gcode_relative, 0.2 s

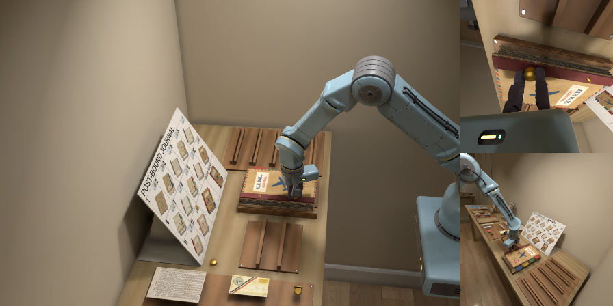R 554 -59 72, -1 1 -100, 91 42 0, 19. Base. Camera 455 1249 1240, 17 -78 -61, -98 -17 -5

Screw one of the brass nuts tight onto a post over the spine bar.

G91 G1 X0.5 Y-3.8 Z-0.2 A0.0 B-0.3 C-25.5 S0.0
